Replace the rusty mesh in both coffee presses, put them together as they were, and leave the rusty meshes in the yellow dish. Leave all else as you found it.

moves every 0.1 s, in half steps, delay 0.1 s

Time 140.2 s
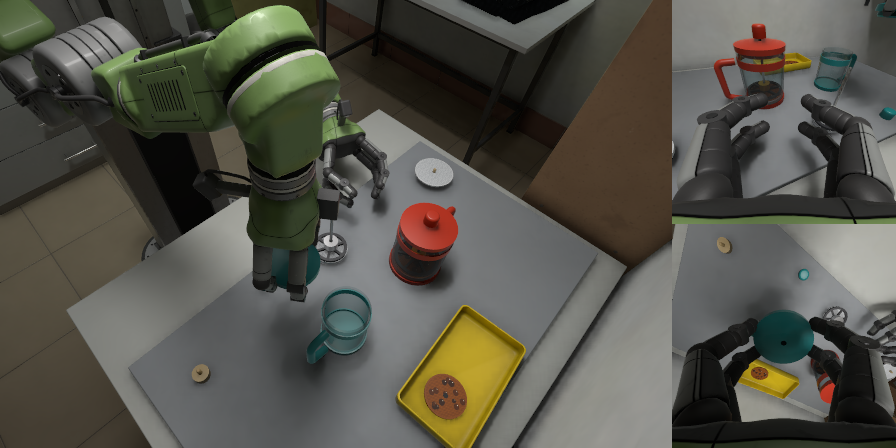C553 R487601313500600500511500599054t519465646i518535646m482535646r482464646e428566355 L515626362541524412409499458036t518526646i518474646m482475646r482526646e435624471

R527516574500474500500i499488498m499489498r499513498 L539496521500482500500
R527516571500474500500i499488498m499489498r499513498 L518496510501490499500
R526518570501472501500i499488498m499489498r499513498e511508531 L506498503
R524518566501474501500i499488498m499489498r499513498e511506528 L500500500500498500500
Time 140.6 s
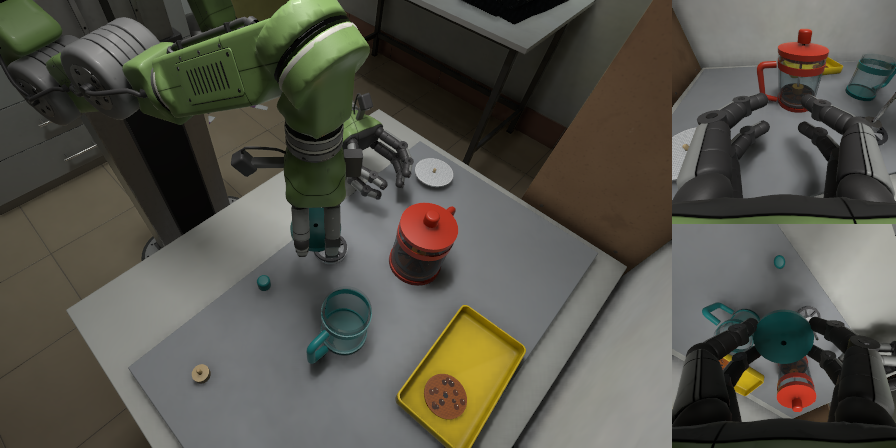C553 R494605330500600500488500599054t519465646i518535646m482535646r482464646e430570365 L525625367553524418416500446036t518526646i518474646m482475646r482526646e436623470

R522514554501480499500i499488498m499489498r499513498e509510524
R512518536501488499500i499488498m499489498r499513498e504512516
R503516517501494499500i499488498m499489498r499513498e500510508
R500510506i499488498m499489498r499513498
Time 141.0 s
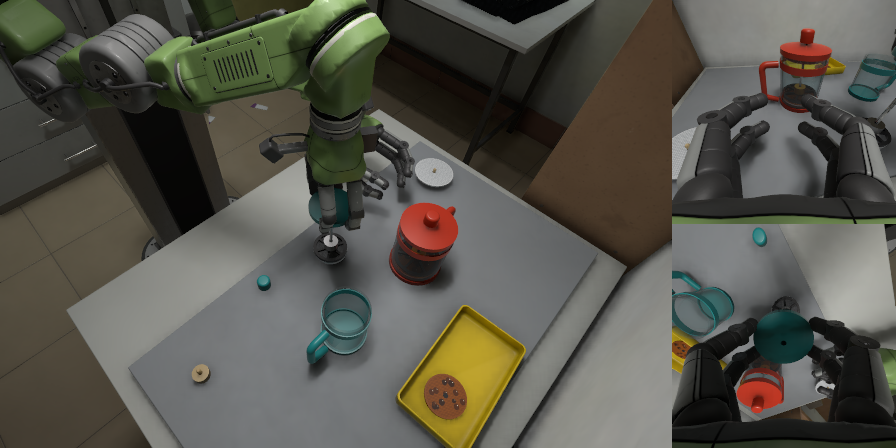C553 R498609340500600500475500597054t519465646i518535646m482535646r482464646e431572368 L525625367553524419416500445036t518526646i518474646m482475646r482526646e436623470

Ri499488498m499489498r499513498
R497500500500500500500i499488498m499489498r499513498
Ri499488498m499489498r499513498
Ri499488498m499489498r499513498
Ri499488498m499489498r499513498
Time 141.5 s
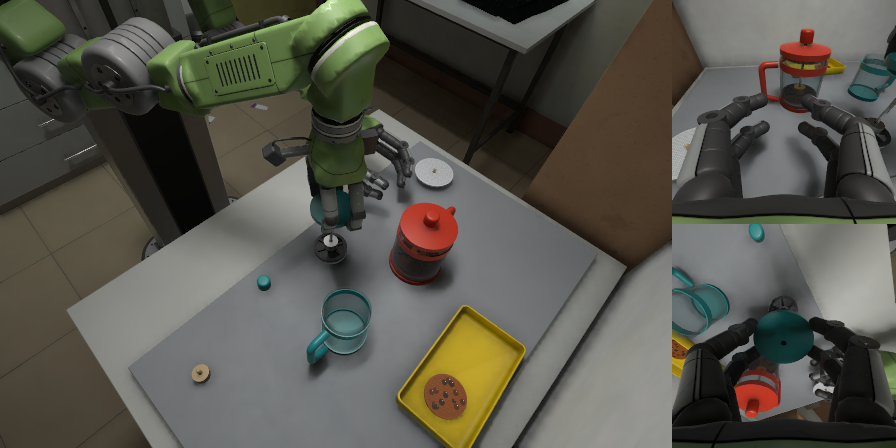C553 R499611341500600500474500597054t519465646i518535646m482535646r482464646e431573369 L525625367553524419416500445036t518526646i518474646m482475646r482526646e436623470

R496496499i499488498m499489498r499513498 L496498499
hold
hold
hold
R493504501
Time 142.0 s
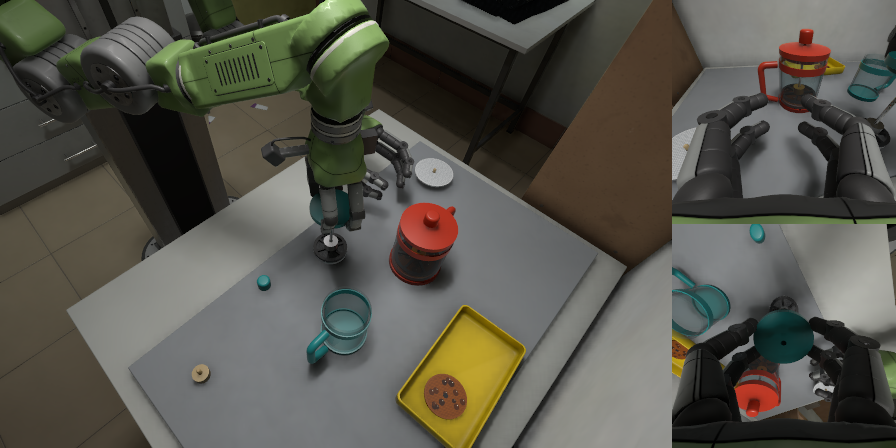C553 R498610340500600500474500597054t519465646i518535646m482535646r482464646e431573369 L525625367553524419416500445036t518526646i518474646m482475646r482526646e436623470

R491508503
R493508501
R497506500
R497506500
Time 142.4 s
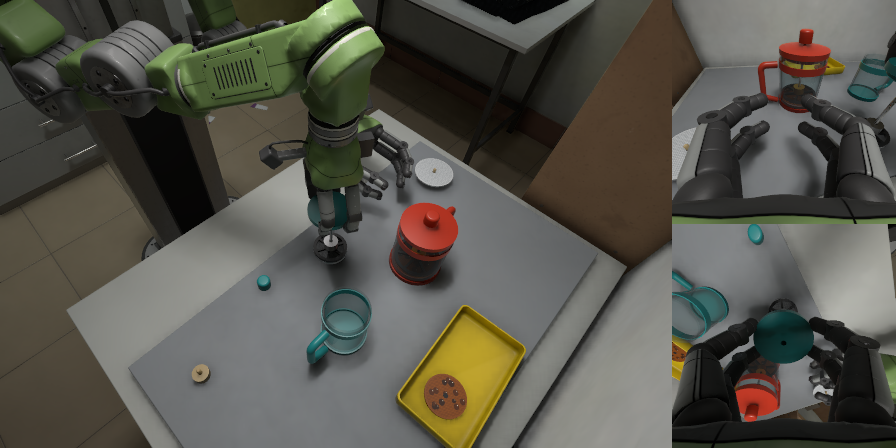C553 R498612341500600500474500597054t519465646i518535646m482535646r482464646e430574369 L525625367553524419416500445036t518526646i518474646m482475646r482526646e436623470

R497506500
hold
R497506500
hold
hold
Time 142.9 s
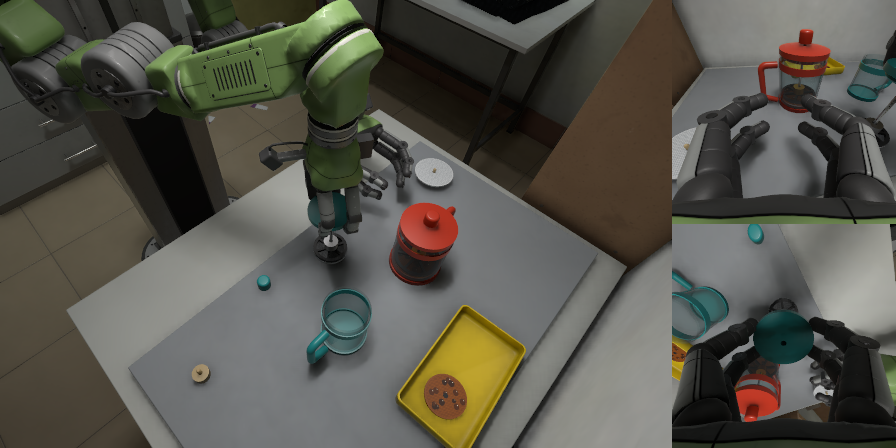C553 R498612340500600500474500597054t519465646i518535646m482535646r482464646e430575369 L525625367553524419416500445036t518526646i518474646m482475646r482526646e437623470

R497502500
R497496503
R497492503
R499488501
R497490500
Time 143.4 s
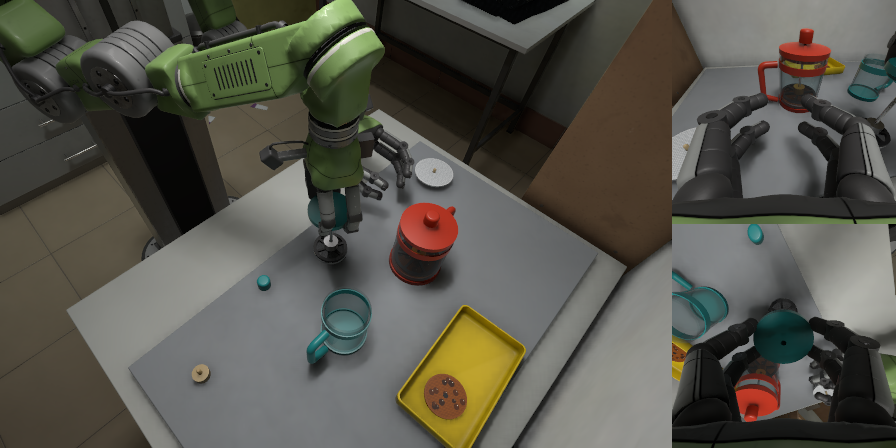C553 R498612341500600500474500597054t519465646i518535646m482535646r482464646e430573369 L525625366553524419416500445036t518526646i518474646m482475646r482526646e436623470

hold
hold
hold
R499502501
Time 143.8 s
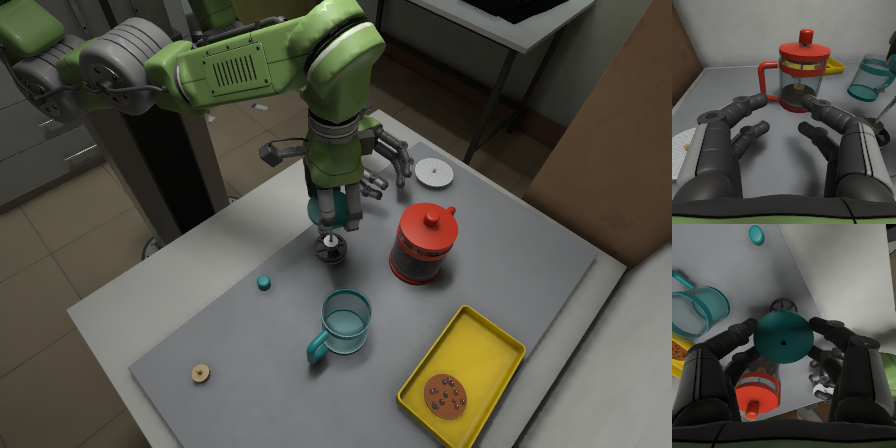C553 R498611341500600500474500597054t519465646i518535646m482535646r482464646e430573369 L525625367553524419416500445036t518526646i518474646m482475646r482526646e436623470

R500508503
R499510501
R497508500
R497506500
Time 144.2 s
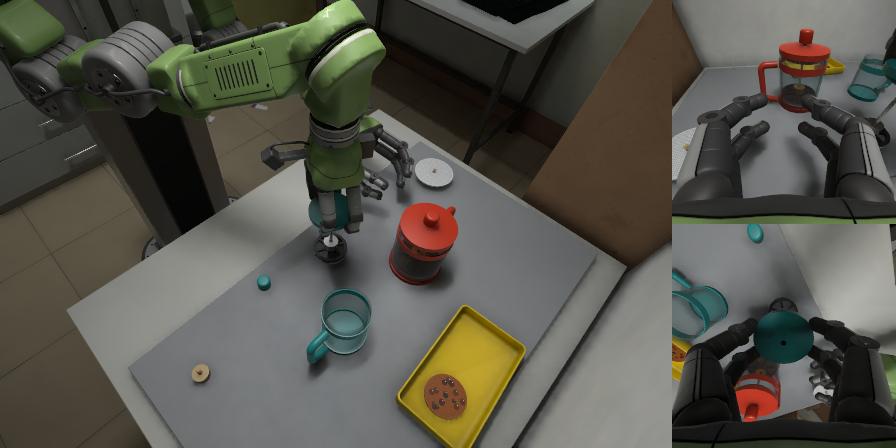C553 R498613341500600500474500597054t519465646i518535646m482535646r482464646e430574369 L525625367553524419416500445036t518526646i518474646m482475646r482526646e436623470

hold
hold
hold
R499514501
R499530501
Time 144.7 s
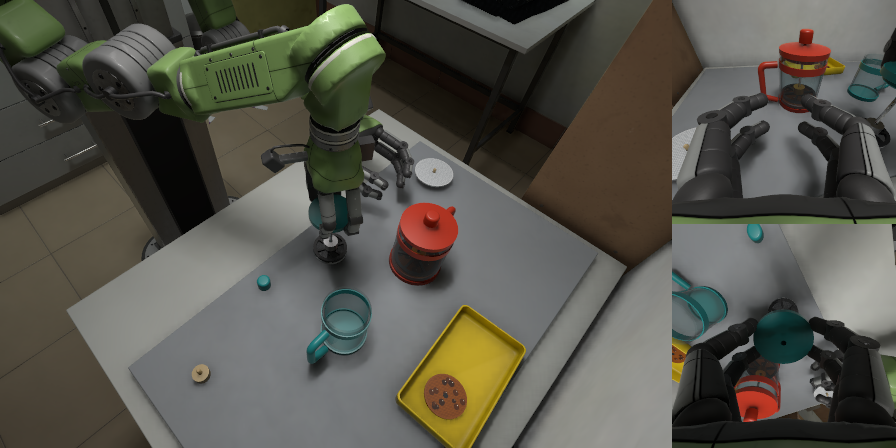C553 R498613341500600500474500597054t519465646i518535646m482535646r482464646e430575369 L525625367553524419416500445036t518526646i518474646m482475646r482526646e436623470

R497544500e494524503
R497550500e491524506
R497548500499500499500
R497540500
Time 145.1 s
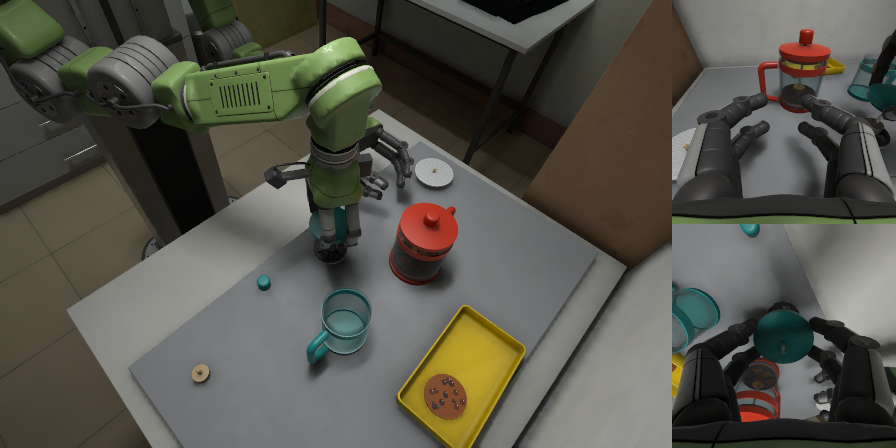C553 R498623341500600500474500597054t519465646i518535646m482535646r482464646e429580369 L525625367553524419416500445036t518526646i518474646m482475646r482526646e436623470

R497530503
R497522503
R497510500
hold
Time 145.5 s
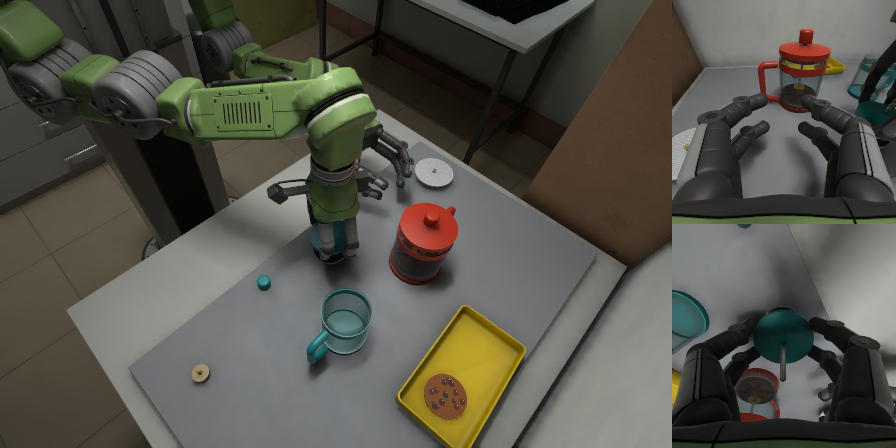C553 R498630341500600500474500597054t519465646i518535646m482535646r482464646e429585370 L525625367553524419416500445036t518526646i518474646m482475646r482526646e436623470

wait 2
Rt500504499i500494499m500494499r500507499
Rt500501500i500499500m500499500r500501500
Rt500499500i500501500m500501500r500499500
Rt500498500i500501500m500501500r500498500
Rt500498500i500502500m500502500r500498500
Rt500497500i500503500m500503500r500497500
Rt500495500i500506500m500506500r500495500
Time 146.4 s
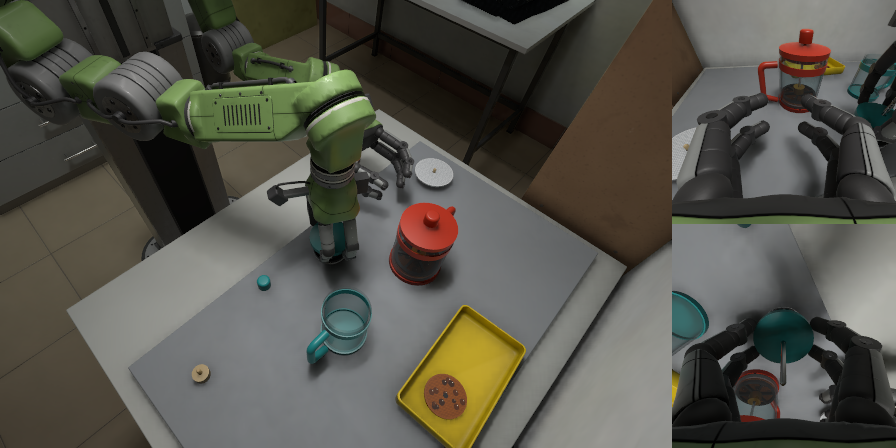C553 R498630341500600500474500597059t519462646i518537646m482537646r482461646e428586370 L525625367553524419416500445036t518526646i518474646m482475646r482526646e436623470

Ri500505500r500497500
Rt499497500i500503500
hold
hold
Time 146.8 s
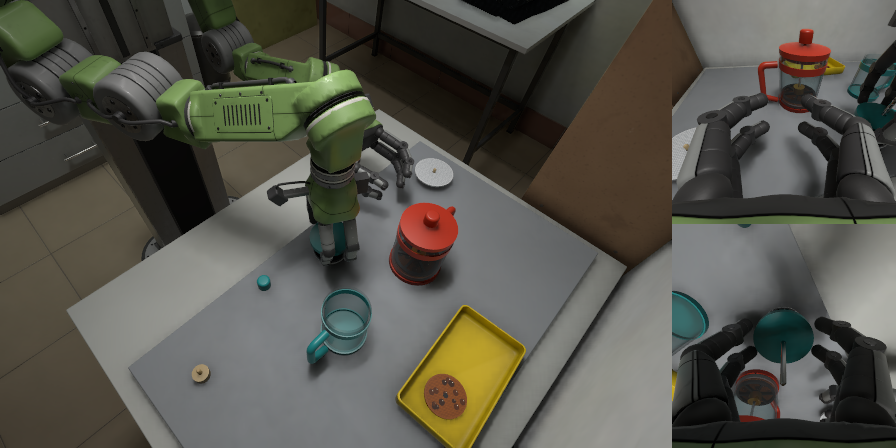C553 R498630341500600500474500597069t518457646i518542646m482542646r482458646e429586370 L525625367553524419416500445036t518526646i518474646m482475646r482526646e436623470

hold
R497490500
R497480500
R499476501
R499478501
R497486500
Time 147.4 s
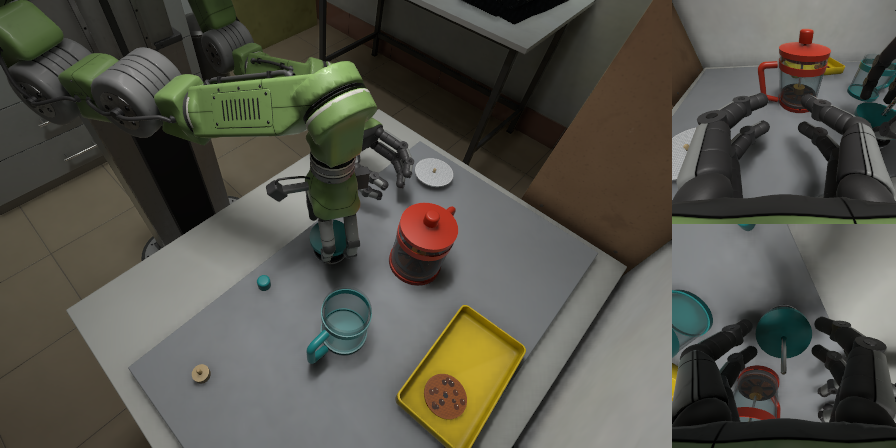C553 R498626341500600500474500597069t518457646i518542646m482542646r482458646e429583370 L525625367553524419416500445036t518526646i518474646m482475646r482526646e436623470

R497494500
hold
hold
R499500501500474500500t500503500i500497500m500497500r500503500
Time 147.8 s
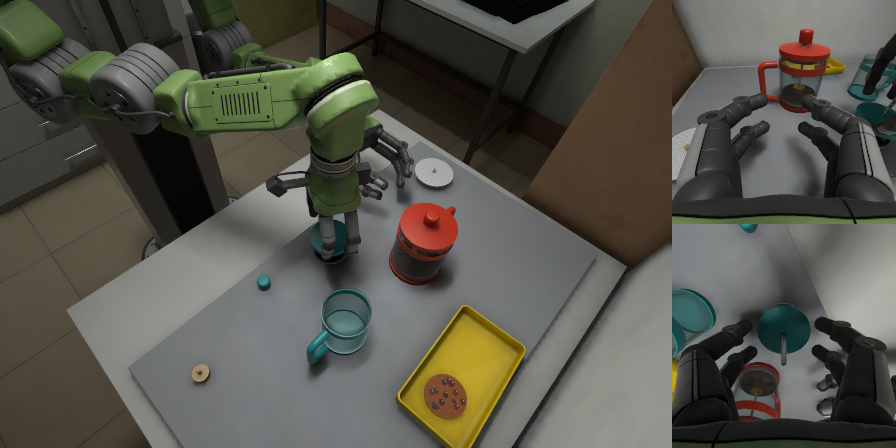C553 R498625340500600500474500597069t518457646i518542646m482542646r482458646e429582370 L525625367553524419416500445036t518526646i518474646m482475646r482526646e436623470

R500500500500450500500t500505500i500495500m500495500r500505500
R500500500500444500500r500505500
R497500500500442500500t500505500i500495500m500495500r500505500
R497498500500442500500t500505500i500495500m500495500r500505500e501502499
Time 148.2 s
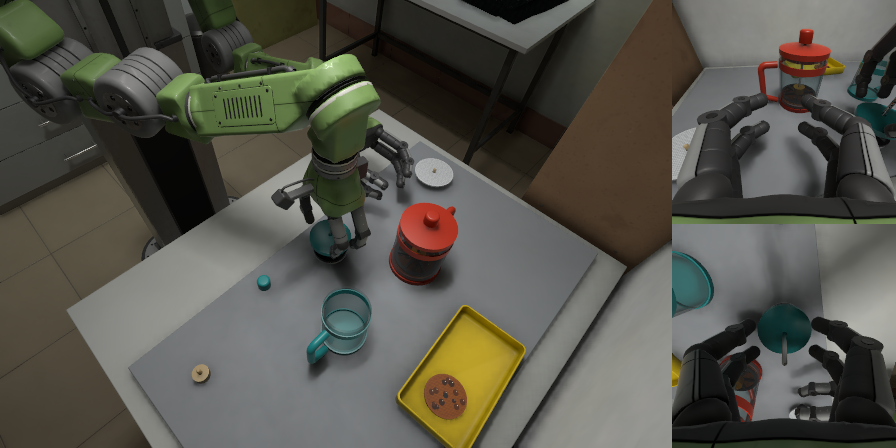C553 R498626340500600500442500582060t518462646i518538646m482538646r482462646e430584369 L525625367553524419416500445036t518526646i518474646m482475646r482526646e436623470

R497500500500444500500i500495500m500495500r500505500
R496500501500444500500t500504500i500495500m500495500r500505500e501502499
R497500503500444500500t500504500i500495500m500495500r500505500
R499498501499444499500t500504500i500495500m500496500r500505500e500498500 Le501502499
